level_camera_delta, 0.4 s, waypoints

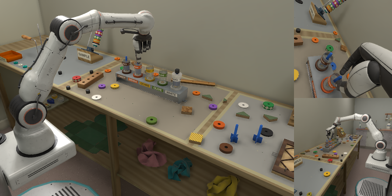R -47 545 1399, -1 100 3, -12 -3 99, 7, tips 21 46 176, 22 87 178, 9 61 104, -14 57 93, -30 56 82. Base. Camera 1518, 0 50 86, 100 -1 0

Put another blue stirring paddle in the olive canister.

R500462500500500500501t500499500i501500500m500500501r500500501l500500502 B500500500
